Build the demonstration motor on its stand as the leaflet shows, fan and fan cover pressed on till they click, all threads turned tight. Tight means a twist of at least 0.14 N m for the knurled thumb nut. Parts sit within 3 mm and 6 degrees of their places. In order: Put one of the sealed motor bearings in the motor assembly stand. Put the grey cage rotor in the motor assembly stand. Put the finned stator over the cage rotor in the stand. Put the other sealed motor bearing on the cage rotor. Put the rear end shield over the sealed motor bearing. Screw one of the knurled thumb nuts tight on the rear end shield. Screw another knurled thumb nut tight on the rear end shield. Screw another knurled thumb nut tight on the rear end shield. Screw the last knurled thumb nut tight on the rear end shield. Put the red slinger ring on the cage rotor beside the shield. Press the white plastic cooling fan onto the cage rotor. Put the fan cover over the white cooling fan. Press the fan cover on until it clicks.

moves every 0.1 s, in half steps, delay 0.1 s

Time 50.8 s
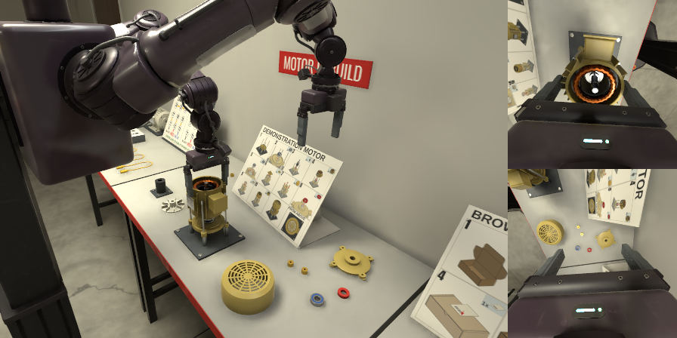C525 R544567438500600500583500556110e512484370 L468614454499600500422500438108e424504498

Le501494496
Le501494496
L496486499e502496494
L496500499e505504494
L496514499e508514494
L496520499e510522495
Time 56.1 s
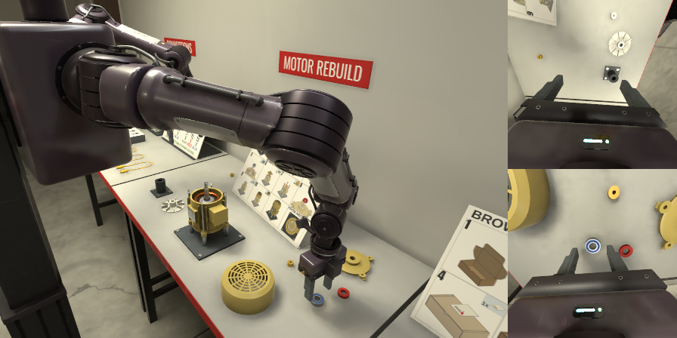C525 R543649389500600500583500556054e516529341 L439599524500600500422500438110e370500522

hold
R498514499500498500500
R500530500
R500532500
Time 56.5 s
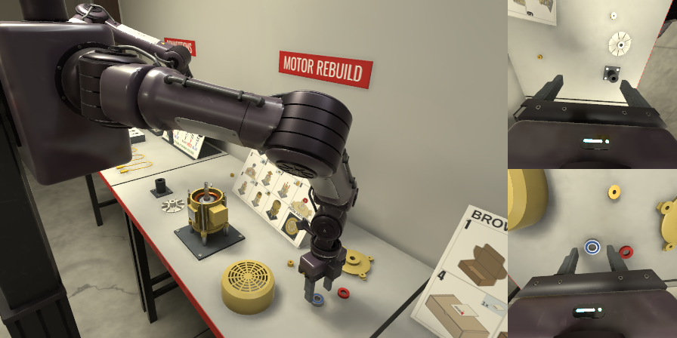C525 R543651389500600500582500557054e517529341 L439599524500600500422500438110e370500522

R497524500
hold
R498500499
hold
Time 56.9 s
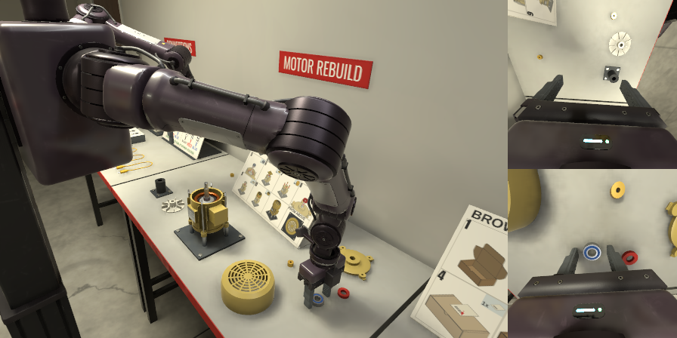C525 R543656390500600500582500557054e518532344 L439599524500600500422500438110e370500522

R497498500498500499460
R497498500498500499460
R497498500500500500460
R498498499500500500460
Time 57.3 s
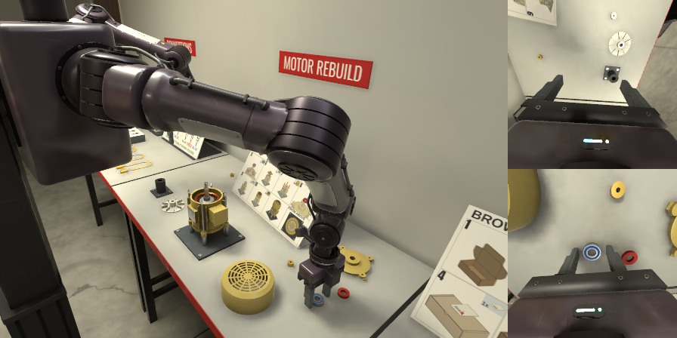C525 R543656390500600499582500557044e518532345 L439599524500600500422500438110e370500522

R498498499500500500463
hold
hold
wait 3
R492472503
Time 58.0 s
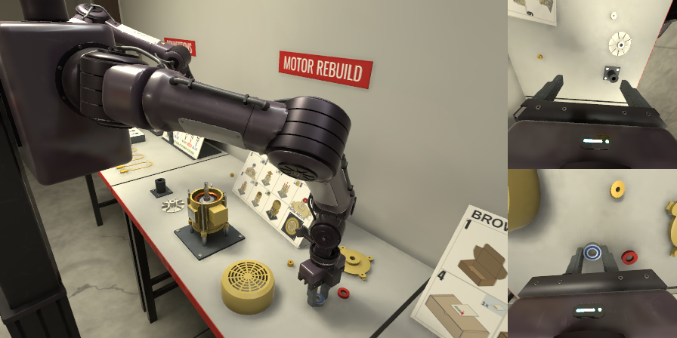C525 R543656390500600500582500557033e518532345 L439599524500600500422500438110e370500522

R482444511
R464426529
R444418546
R429420557
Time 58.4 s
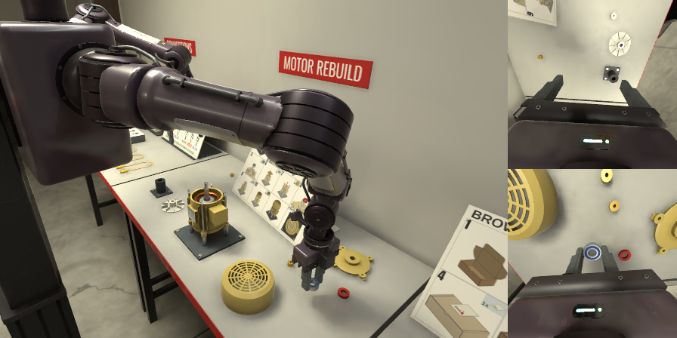C525 R538644394500600500582500557033e516528340 L439599524500600500422500438110e370500522

R421426564
R418430567e515484532
R417434568e519484546
R415438567e521484558
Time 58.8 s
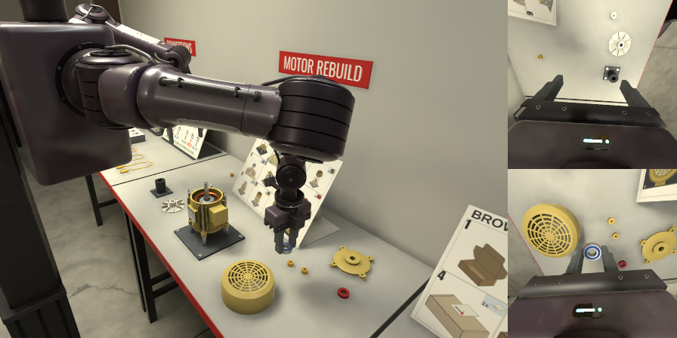C525 R521627408500600500582500557033e517525342 L439600524500600500422500438110e370501522

R414440568
R413442570
R411442571e516468594
R411444571e507442610
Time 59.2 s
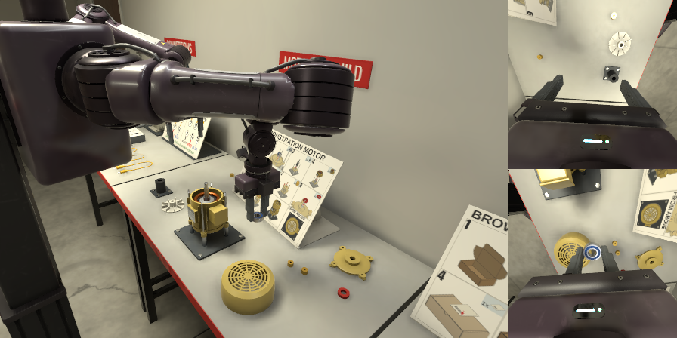C525 R502614424500600500582500557033e521521355 L439599524500600500422500438110e370500522

R411446571e495430618
R411450571e482440617
R410456570e469440614
R410466570e462456610
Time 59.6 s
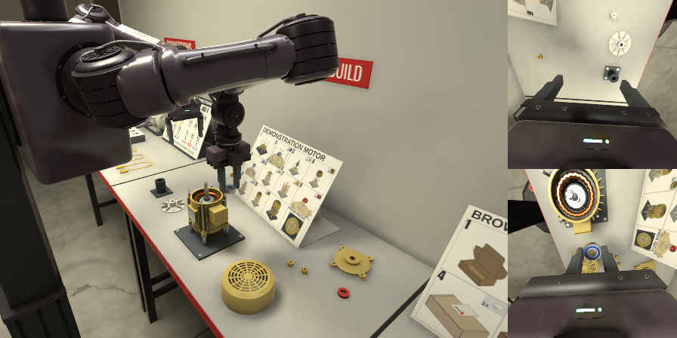C525 R483603440500600499582500557033e521508380 L438600524500600500422500438110e370500522

R417478568e460478601
R439504548
R465524525
R486518509
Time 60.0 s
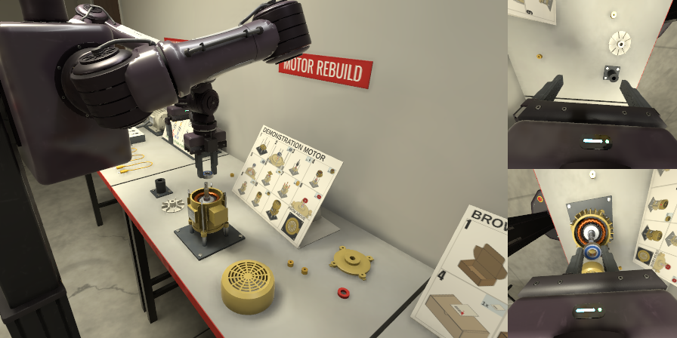C525 R467601453500600499582500557033e512502402 L438600525500600500422500438110e370500522

hold
hold
hold
hold
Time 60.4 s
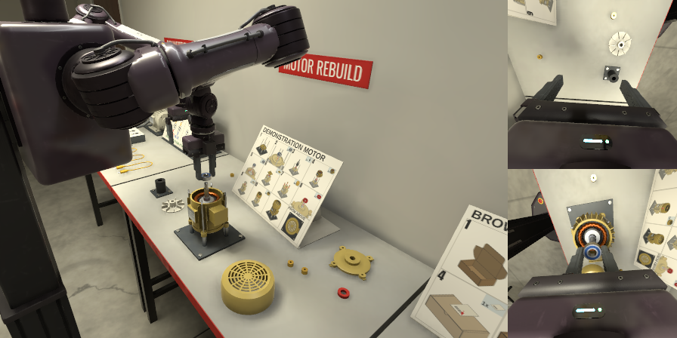C525 R466603454500600499582500557033e512504404 L439599524500600500422500438110e370500522

hold
R501500496
hold
R502500494
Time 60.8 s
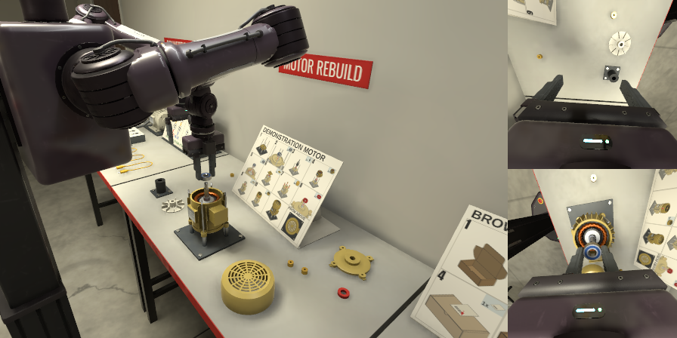C525 R466603454500600499582500557033e512504404 L438600525500600500422500438110e370500522

hold
hold
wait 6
R498498496
hold
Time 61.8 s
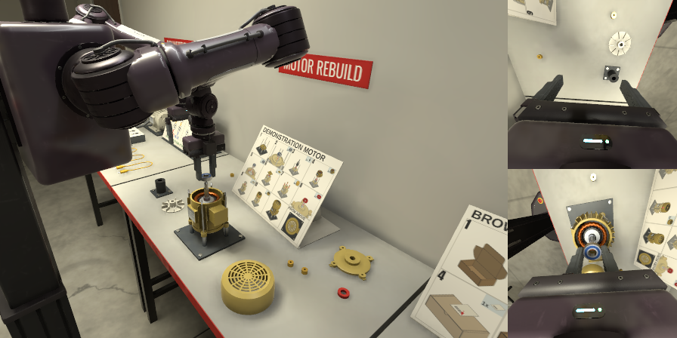C525 R467603453500600499582500557033e512504404 L438600524500600500422500438110e370500522

hold
hold
R500510497
R498522496
R497528497
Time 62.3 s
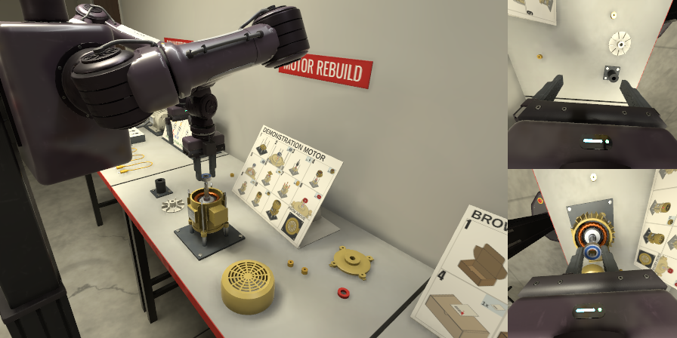C525 R467604453500600499582500557033e512505404 L438599524500600500422500438110e370500522

R498530499
R500530497
R500530497
R500532497
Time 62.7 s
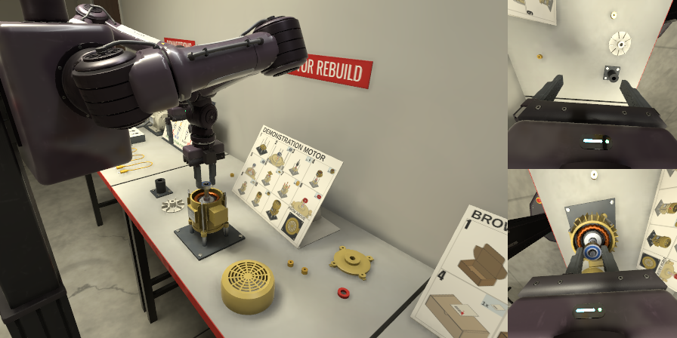C525 R466611453500600499582500557033e512509406 L438600525500600500422500438110e370500522

R500530497
R498524496
R498518496
hold
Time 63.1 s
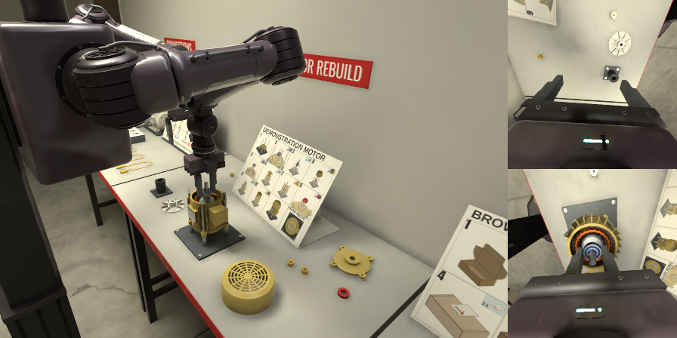C525 R466617453500600499582500557033e512513408 L438600525500600500422500438110e370500522

hold
R501500496500500500513
hold
hold
hold
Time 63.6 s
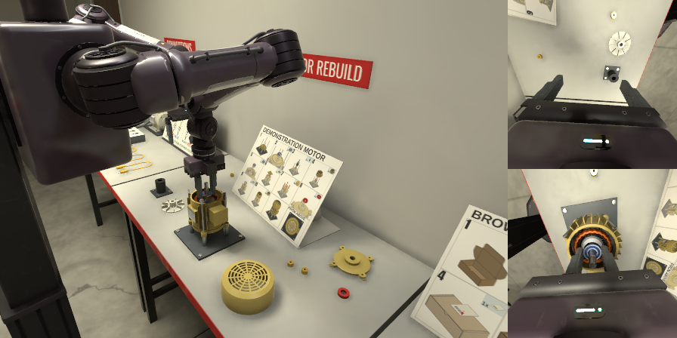C525 R466619453500600500582500557033e512514408 L438600525500600500422500438110e370500522

hold
R500500497
hold
hold
R498474499e502480494
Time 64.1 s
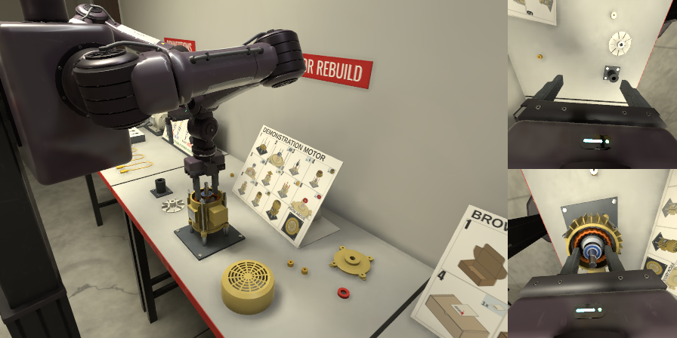C525 R466619453500600499582500557046e512514408 L438600524500600500422500438110e370500522

R500448497e503466487
R501432496e503460481
R509432492500500500518e503458476
R542448486e515470455
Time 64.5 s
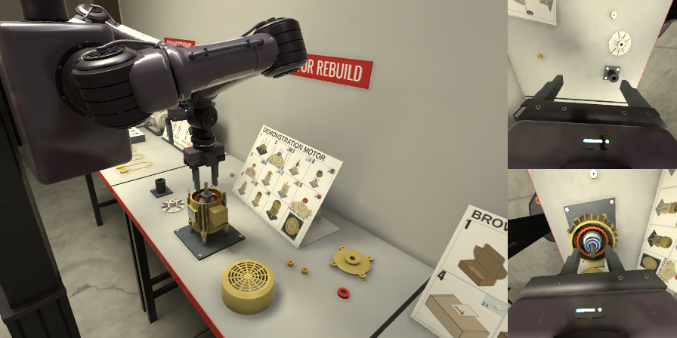C525 R467609453500600500582500557046e512508405 L438600525500600500422500438110e370500522

R575470478e525482434
R600496471
R614514467
R615526465
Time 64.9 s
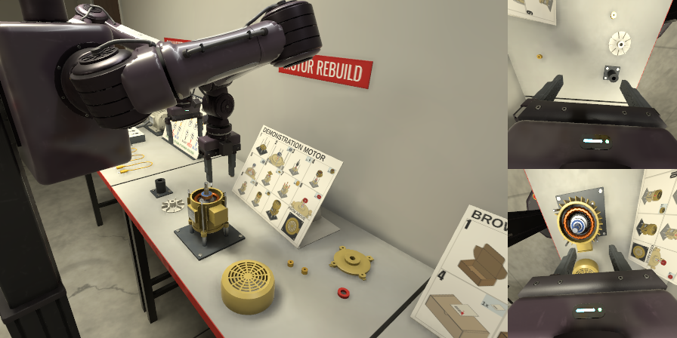C525 R481602449500600500582500557064e517503392 L438600524500600500422500438110e370500522

R612532465e515514444
R611534467e511512451
R610536468e507516464
R610538468
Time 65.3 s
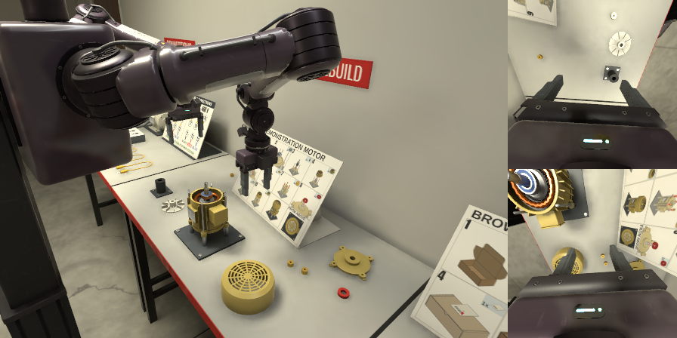C525 R507609442499600500582501557064e521506378 L439599524500600500422500438110e370500522

R610540468e508538475
R610542468
R608544467e505540494
R606544470e504540501
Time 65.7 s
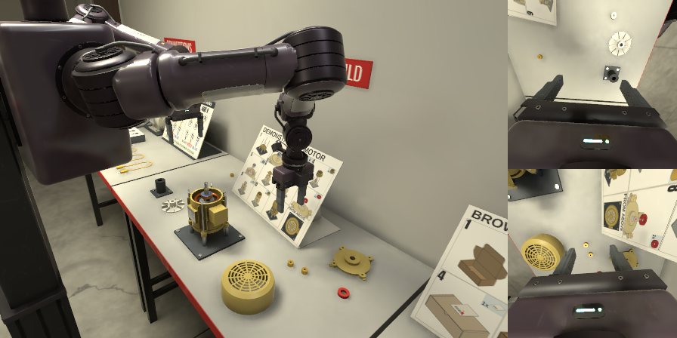C525 R532619436499600499582501557064e522513371 L439599524500600500422500438110e370500522

R606546470e503540518
R604550472e501548533
R599554472501502498500
R586558474
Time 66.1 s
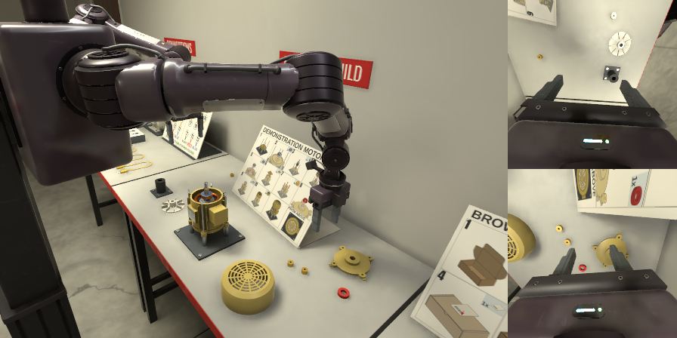C525 R556630429499600500582501557064e523522374 L439599524500600500422500438110e370501522

R575558481
R553554488
R529548494e473566561
R510530498e476552546
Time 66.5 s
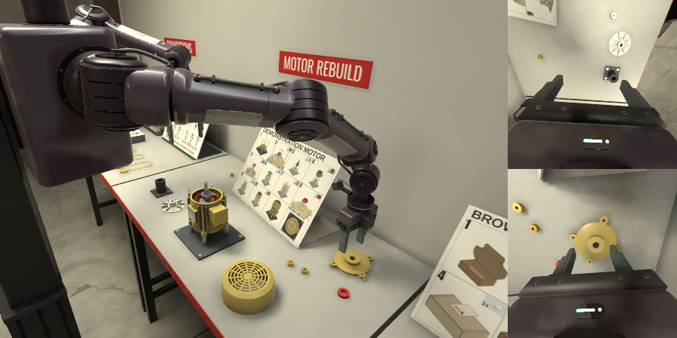C525 R574643424499600500583501556064e520534385 L439599524500600500422500438110e370501522

R497512497e487526524
Re495510512
hold
hold
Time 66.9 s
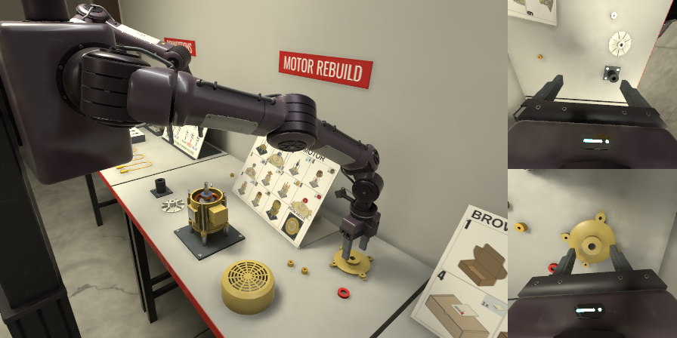C525 R575647424500600500583500556064e518540389 L439600524500600500422500438110e370500522

hold
R494496500
R492494501
hold
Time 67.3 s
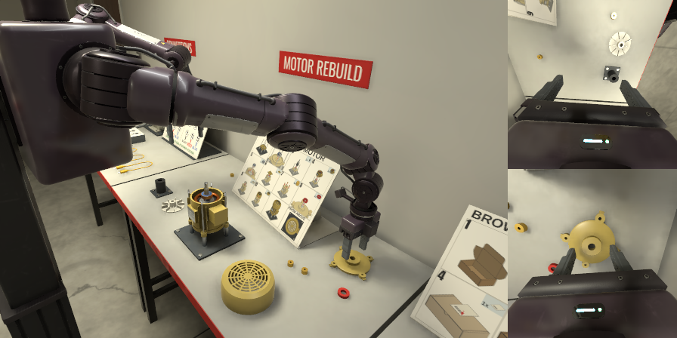C525 R575647424500600500583500556064e518540389 L439599524500600500422500438110e370500522

hold
R494498498
hold
R494500498
R495512496
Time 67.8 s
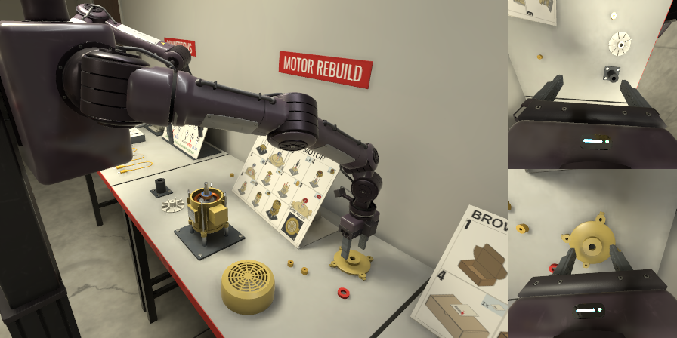C525 R575647424500600500583500556064e518539389 L439599524500600500422500438110e370500522

R495528493
R495530493500498500500
R495522496
R496510499
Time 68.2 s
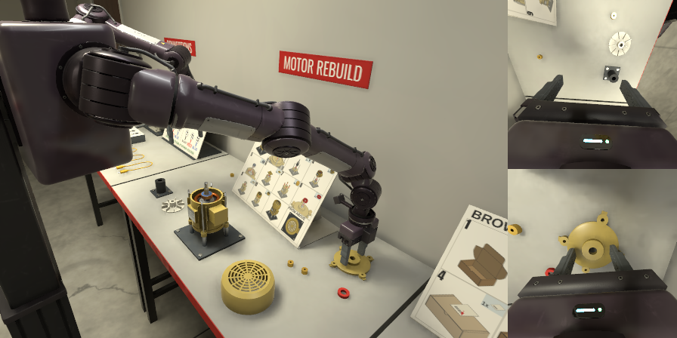C525 R575653424500600500582500557064e516544392 L439599524500600500422500438110e370500522

hold
hold
R494496495500500500460
R494496495500500500460
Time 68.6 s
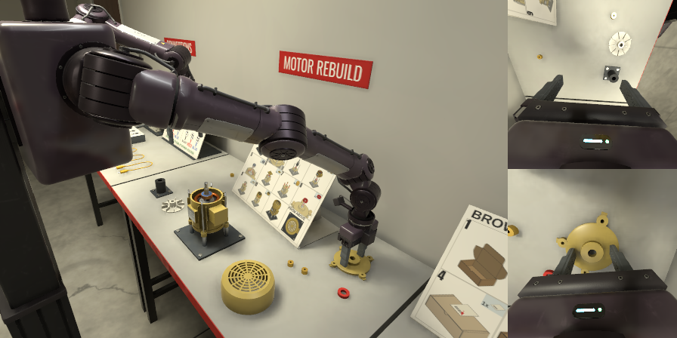C525 R575654424500600500582500557064e514547394 L439599524500600500422500438110e370500522

R493496496500500500460
hold
hold
R494498498500500500460
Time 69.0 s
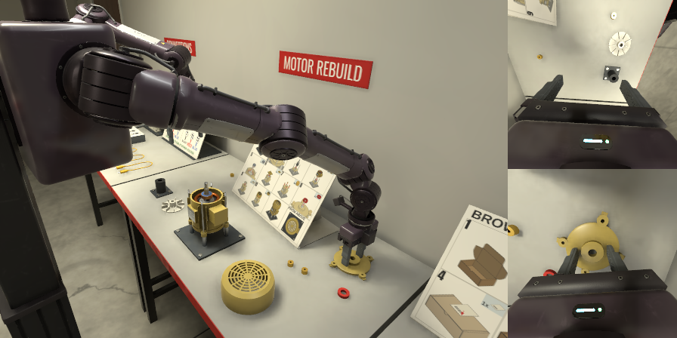C525 R575654424500600500582500557046e514546394 L439599524500600500422500438110e370500522

R494498498500500500490
R493498496500500500490
R493498496500500500490
hold
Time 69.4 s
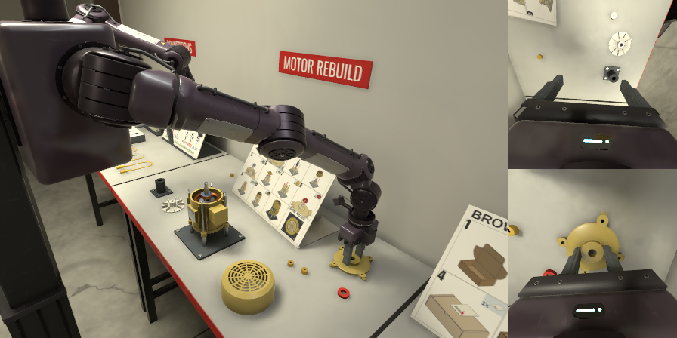C525 R575654424499600500582500557043e514547395 L439599524500600500422500438110e370500522

hold
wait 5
R493470496
R486440495500502500500
R468418494500504500500
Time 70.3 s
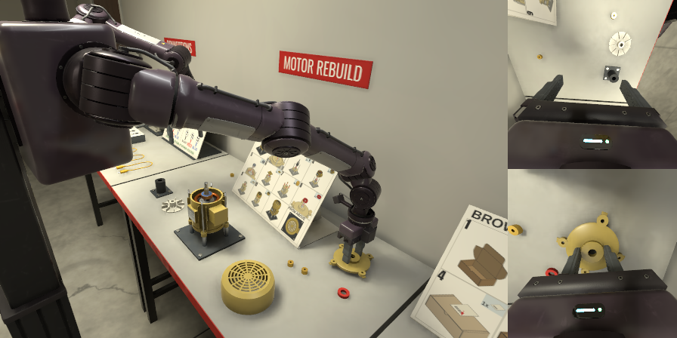C525 R575650424500600500582500557043e516544392 L439600524500600500422500438110e370500522

R449408495502504501500
R430408498502504501500
R409418501500506500500
R394430503500508500500
